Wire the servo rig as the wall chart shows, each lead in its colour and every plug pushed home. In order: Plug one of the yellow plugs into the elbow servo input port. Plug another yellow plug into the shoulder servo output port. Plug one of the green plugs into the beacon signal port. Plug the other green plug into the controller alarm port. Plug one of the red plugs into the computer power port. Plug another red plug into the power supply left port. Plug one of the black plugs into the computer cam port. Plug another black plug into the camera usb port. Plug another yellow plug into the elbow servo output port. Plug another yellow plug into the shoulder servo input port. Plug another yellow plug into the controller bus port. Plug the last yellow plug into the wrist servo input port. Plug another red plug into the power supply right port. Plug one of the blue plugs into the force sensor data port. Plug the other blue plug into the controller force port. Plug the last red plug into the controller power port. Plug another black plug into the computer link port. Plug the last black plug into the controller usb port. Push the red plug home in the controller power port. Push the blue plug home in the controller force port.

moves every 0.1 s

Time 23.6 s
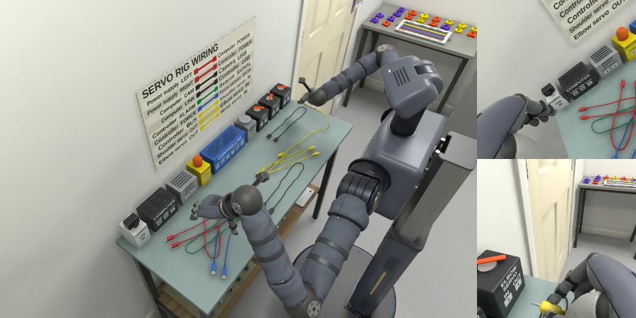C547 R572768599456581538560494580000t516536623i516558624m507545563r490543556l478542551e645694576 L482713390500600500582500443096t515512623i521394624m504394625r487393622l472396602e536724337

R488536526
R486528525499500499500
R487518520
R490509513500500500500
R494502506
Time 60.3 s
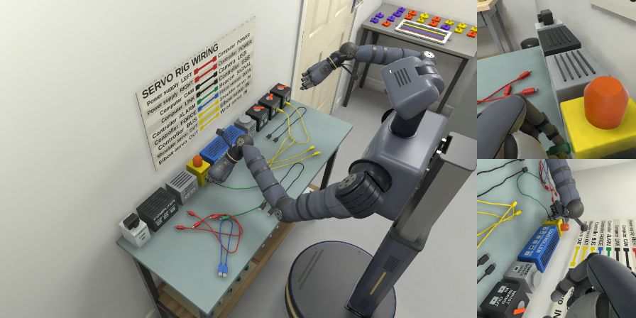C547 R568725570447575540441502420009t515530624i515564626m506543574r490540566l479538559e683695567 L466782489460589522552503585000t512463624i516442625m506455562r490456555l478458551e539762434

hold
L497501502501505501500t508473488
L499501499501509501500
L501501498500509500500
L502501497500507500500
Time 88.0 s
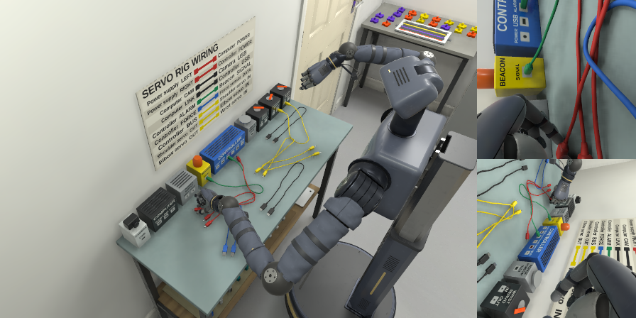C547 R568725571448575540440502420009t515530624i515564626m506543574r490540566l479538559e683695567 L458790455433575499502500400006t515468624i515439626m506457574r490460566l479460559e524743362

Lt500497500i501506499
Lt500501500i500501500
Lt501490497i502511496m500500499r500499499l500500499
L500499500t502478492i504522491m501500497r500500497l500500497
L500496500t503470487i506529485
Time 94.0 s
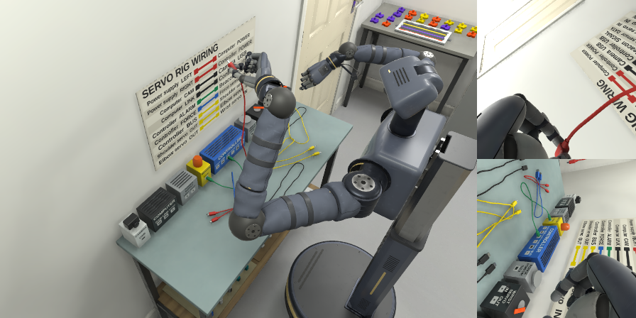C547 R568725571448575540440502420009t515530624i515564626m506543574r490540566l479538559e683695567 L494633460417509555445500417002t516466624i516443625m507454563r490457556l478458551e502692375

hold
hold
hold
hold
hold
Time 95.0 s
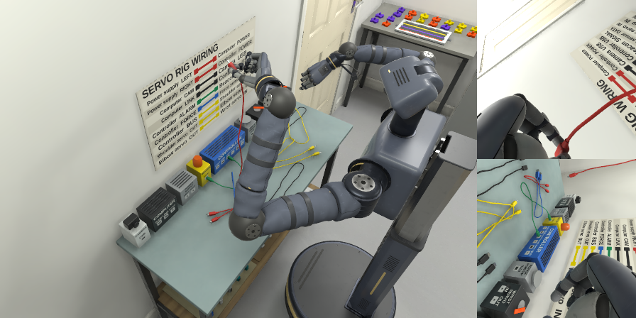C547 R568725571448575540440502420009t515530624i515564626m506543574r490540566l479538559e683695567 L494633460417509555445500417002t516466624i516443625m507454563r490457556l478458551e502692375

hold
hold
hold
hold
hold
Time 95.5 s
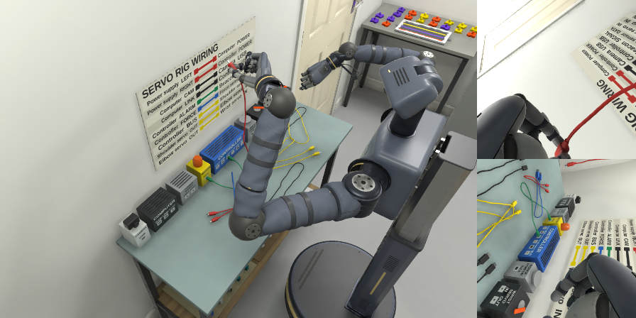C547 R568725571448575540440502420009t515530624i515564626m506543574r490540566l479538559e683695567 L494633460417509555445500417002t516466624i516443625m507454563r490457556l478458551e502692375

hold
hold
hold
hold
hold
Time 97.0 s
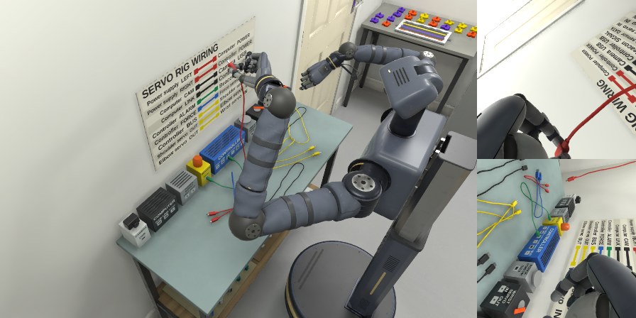C547 R568725571448575540440502420009t515530624i515564626m506543574r490540566l479538559e683695567 L494633460417509555445500417002t516466624i516443625m507454563r490457556l478458551e502692375

hold
hold
hold
hold
hold
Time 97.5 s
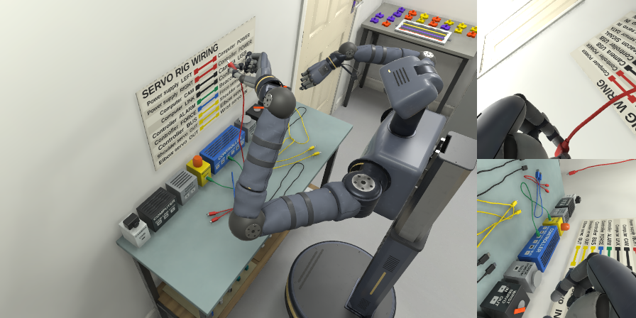C547 R568725571448575540440502420009t515530624i515564626m506543574r490540566l479538559e683695567 L494633460417509555445500417002t516466624i516443625m507454563r490457556l478458551e502692375

hold
hold
hold
hold
hold
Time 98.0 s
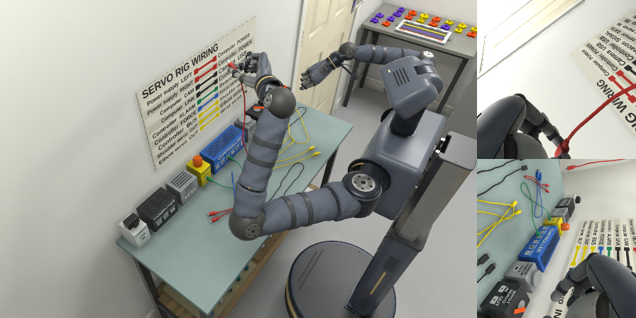C547 R568725571448575540440502420009t515530624i515564626m506543574r490540566l479538559e683695567 L494633460417509555445500417002t516466624i516443625m507454563r490457556l478458551e502692375

hold
hold
hold
hold
hold
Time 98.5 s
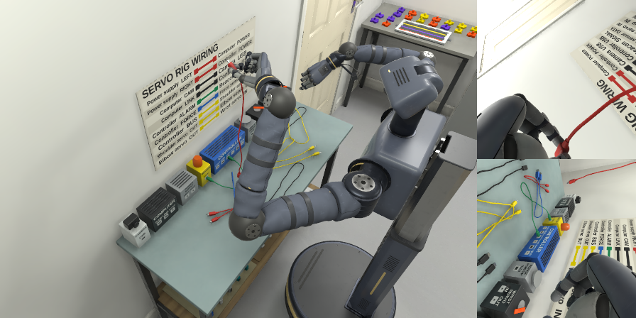C547 R568725571448575540440502420009t515530624i515564626m506543574r490540566l479538559e683695567 L494633460417509555445500417002t516466624i516443625m507454563r490457556l478458551e502692375

hold
hold
hold
hold
hold
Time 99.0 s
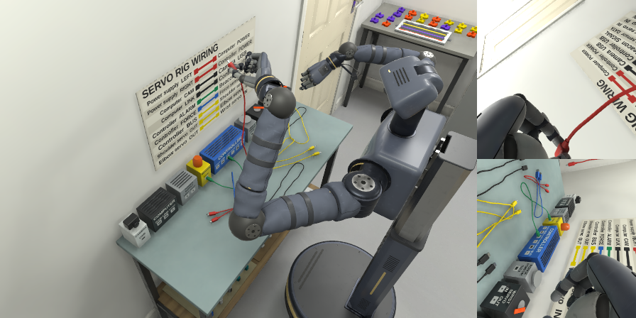C547 R568725571448575540440502420009t515530624i515564626m506543574r490540566l479538559e683695567 L494633460417509555445500417002t516466624i516443625m507454563r490457556l478458551e502692375

hold
hold
hold
hold
hold
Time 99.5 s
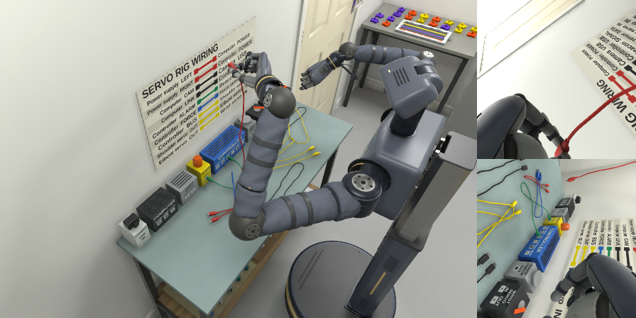C547 R568725571448575540440502420009t515530624i515564626m506543574r490540566l479538559e683695567 L494633460417509555445500417002t516466624i516443625m507454563r490457556l478458551e502692375

hold
hold
hold
hold
hold
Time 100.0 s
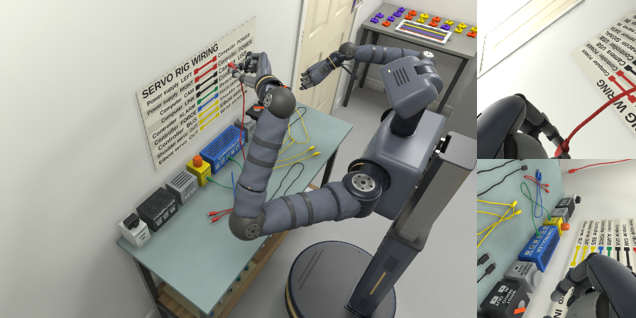C547 R568725571448575540440502420009t515530624i515564626m506543574r490540566l479538559e683695567 L494633460417509555445500417002t516466624i516443625m507454563r490457556l478458551e502692375

hold
hold
hold
hold
hold
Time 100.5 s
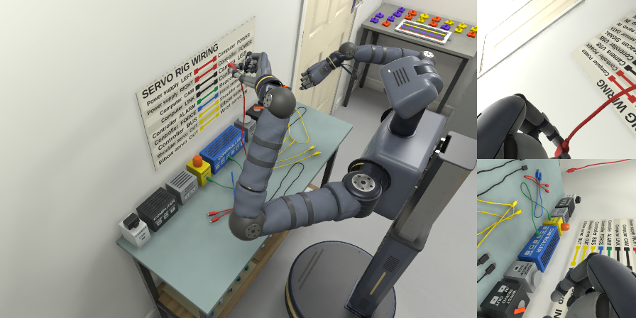C547 R568725571448575540440502420009t515530624i515564626m506543574r490540566l479538559e683695567 L494633460417509555445500417002t516466624i516443625m507454563r490457556l478458551e502692375

hold
hold
hold
hold
hold
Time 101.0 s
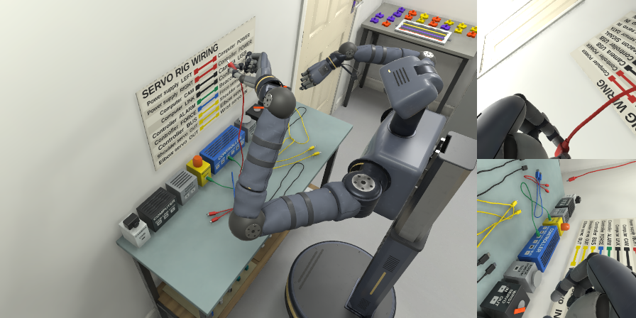C547 R568725571448575540440502420009t515530624i515564626m506543574r490540566l479538559e683695567 L494633460417509555445500417002t516466624i516443625m507454563r490457556l478458551e502692375

hold
hold
hold
hold
L493508488
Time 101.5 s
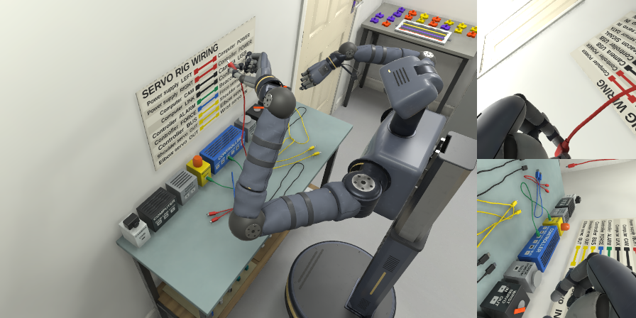C547 R568725571448575540440502420009t515530624i515564626m506543574r490540566l479538559e683695567 L494633460417509555445500417002t516466624i516443625m507454563r490457556l478458551e502692375

L486516476
L481522465499501499500
L479525460499501498500
L480523463499500498500t501486495i503515494
L482521468498500498500t501483494i503517493
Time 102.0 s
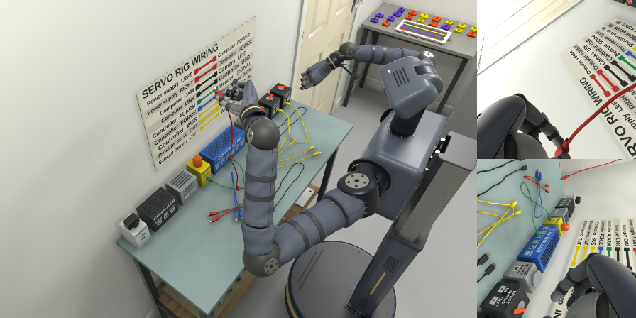C547 R567725570448575540441502420009t515530624i515564626m506543574r490540566l479538559e683695567 L484645442418511556444500417002t516466624i516443625m507454563r490457556l478458551e512703354

L483521470498500498500t502478491i504522490e521516475
L481522467498500498500t502475490i504524488e510526493
L478525464498500497500t503472488i505528486e504532503
L476530463497500496500e502533508
L477534465496500495500t504472487e503530508
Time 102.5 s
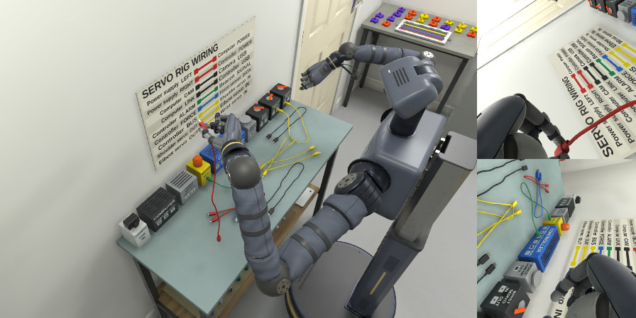C547 R568725571448575540441502420009t515530624i515564626m506543574r490540566l479538559e683695567 L473658423419516556443500418001t514465624i517444625m507454563r490457556l478458551e518717350

L480539471496500495500
L482544479496500495500
L484549488496500495500
L487552496496500494500
L490552504496500494500t506473488i505528485
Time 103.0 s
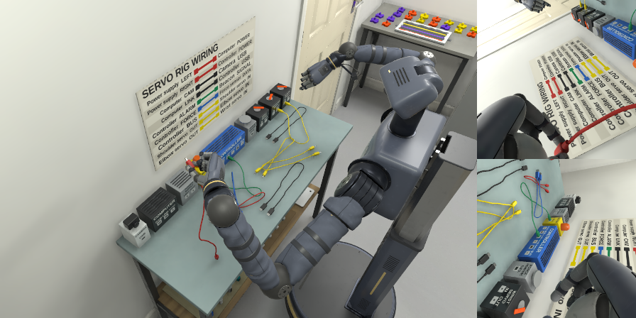C547 R568725571448575540441502420009t515530624i515564626m506543574r490540566l479538559e683695567 L464683413421526556442500419000t514464623i517443625m507454563r490457556l478458551e522735356

L493551509495500494500
L495551511495500494500t506477491i504524489
L495552511495500494500t505480493i504521491
L494552511495500494500t504488496i502513495m500500499
L494551511495501494500t503487496
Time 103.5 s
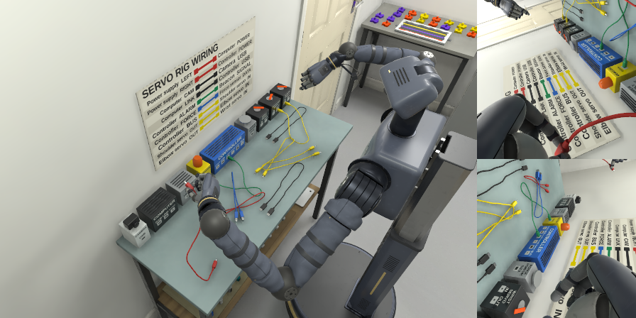C547 R568725571448575540441502420009t515530624i515564626m506543574r490540566l479538559e683695567 L461712418425540553442499419002t516466624i516443625m507454563r490457556l478458551e530748360

L494550512495501494500t502487496
L494550511495500494500
L494551511495500493500t502484495i503514495m500501501
L494551511495500493500t501486495i502513495
L494551511495501493500t502483494i503516494
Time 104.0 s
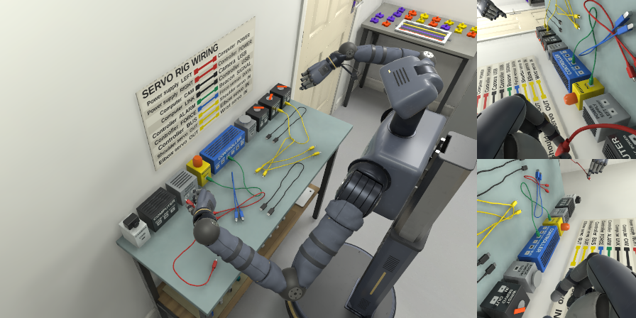C547 R568725571448575540441502420009t515530624i515564626m506543574r490540566l479538559e683695567 L457741424431553550441499419002t516466624i517443625m507455563r490457556l478458551e536755363

L493550512494501493500t502480492i503519491
L491549514494500493500t503477491i504522490
L489548515494500493500t503475489i504525487
L485546518494501493500t504472488i504528486
L481542521494500494500t504471487
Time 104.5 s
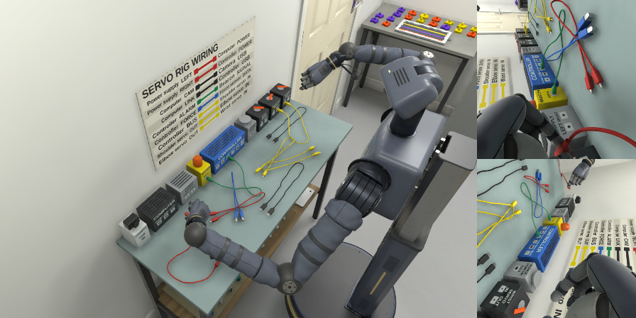C547 R568725571448575540440502420009t515530624i515564626m506543574r490540566l479538559e683695567 L452769432440567544439498421001t516465624i516444625m507455563r490457556l478458551e533757369

L478535523496500496500
L478527522
L482517518
L487508512
L494502505
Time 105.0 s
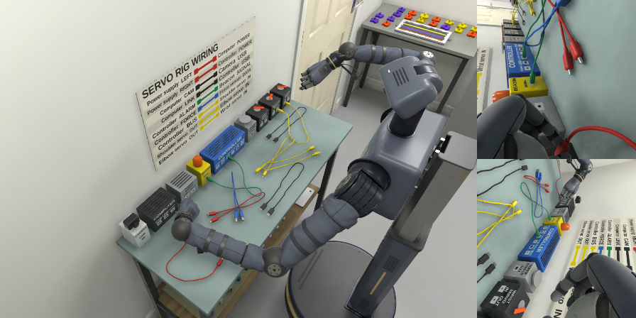C547 R567725571448575540440502420009t515530624i515564626m506543574r490540566l479538559e683695567 L442783443443571542439498421000t516465624i516443625m507455563r490457556l478458551e525755381

Lt503477490i505524489
Lt502485495i503516494m500499499
Lt501488496i502513495
L499500500499500499500
L498499502497500496500
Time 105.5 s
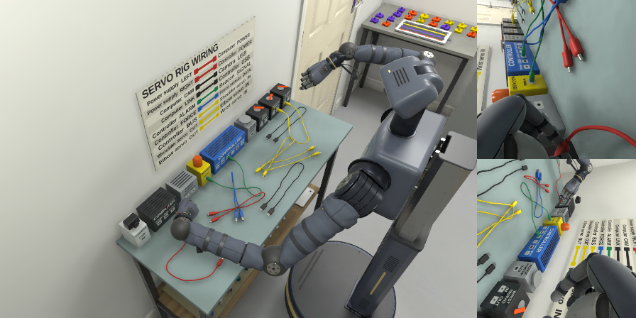C547 R568725571448575540440502420009t515530624i515564626m506543574r490540566l479538559e683695567 L441783443443571541439498421002t516466624i516443625m507454562r490457556l478458551e524755382

L498498503496500494500
L497498503495501493500
L497499502495501494500
L497499502
L497499502
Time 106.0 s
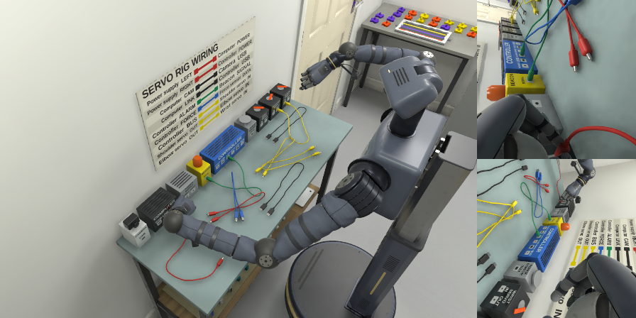C547 R567725571448575540440502420009t515530624i515564626m506543574r490540566l479538559e683695567 L440783444451580536438498421002t516466624i516443625m507454562r490457556l478458551e519750385

L498500502500500499500
L498500503
L497499503
L497500502
hold
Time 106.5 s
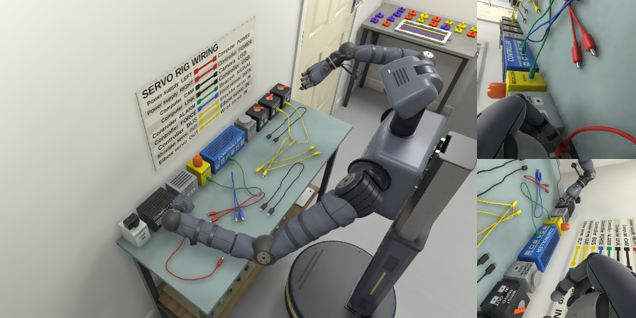C547 R568725571448575540440502420009t515530624i515564626m506543574r490540566l479538559e683695567 L438783445452580536438498421002t516466624i516443625m507454562r490457556l478458551e517749387

Lt502485495i503515494m500501501
Lt502482493i503518492
Lt502479492i504521491
Lt503474489i505525488
L497500501500503501500t503472487i506527486
